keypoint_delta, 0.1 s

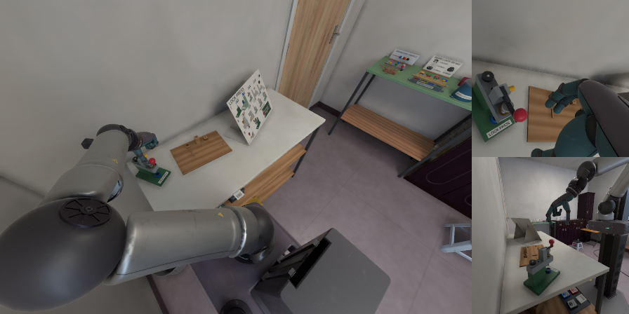R -355 543 424, 0 100 0, -14 0 99, 60, tips 15 9 124, 24 84 125, 6 84 125, -10 40 66, -22 39 60. Base. Camera 805, 0 80 60, 100 0 0

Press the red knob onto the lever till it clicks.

done
